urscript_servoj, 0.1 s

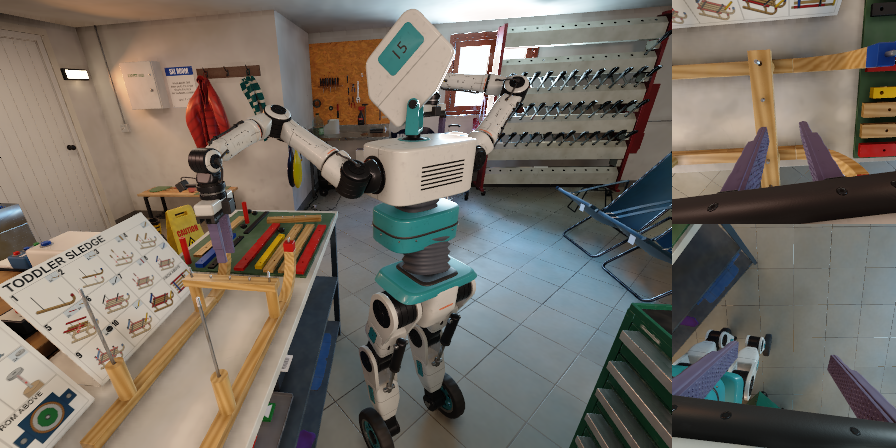R joints -2 131 33 110 -41 97 -143, 320 -300 366, 0 0 -100, 0 -100 0, 128. L joints 124 23 81 107 -119 -76 -70, 104 621 199, 0 0 -100, 85 -52 0, 44. Torso joints 387. Base. Camera -707 680 602, 82 -41 -40, -46 -89 -4
servoj([-0.0406, 2.2895, 0.5741, 1.9256, -0.7185, 1.6934, -2.4964]) # right
rq_move(0) # right
servoj([2.1686, 0.4088, 1.4162, 1.8611, -2.0803, -1.3312, -1.2283]) # left
rq_move(167) # left
set_torso([0.387])
set_base([0.000, 0.000, 0.0000])

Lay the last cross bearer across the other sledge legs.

servoj([2.0906, 0.2941, 1.4524, 1.8305, -2.0499, -1.4105, -0.9434]) # left
rq_move(168) # left
set_base([0.000, 0.000, -0.0002])
